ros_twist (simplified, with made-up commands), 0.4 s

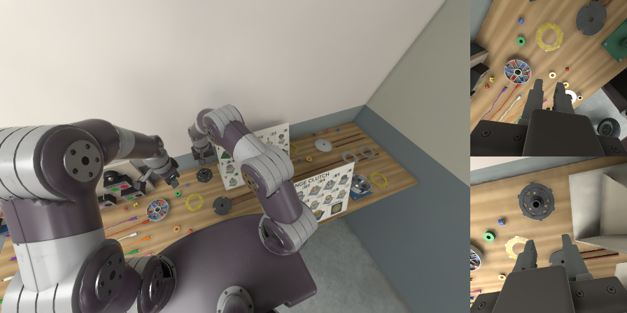R 501 -42 1031, -2 0 -100, 0 -100 0, 40. L 367 106 1159, -1 0 -100, -88 -48 1, 19. Base. Camera 11 -24 1755, 54 -20 -82, -34 -94 0

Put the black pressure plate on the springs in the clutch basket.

right_twist: {linear: {x: 0.063, y: 0.040, z: -0.208}, angular: {x: 0.00, y: 0.00, z: 0.00}}
right_gripper: {position: 0.040}
left_twist: {linear: {x: 0.000, y: 0.000, z: 0.000}, angular: {x: 0.00, y: 0.00, z: 0.00}}
left_gripper: {position: 0.019}
cmd_vel: {linear: {x: 0.000, y: 0.000}, angular: {z: 0.000}}
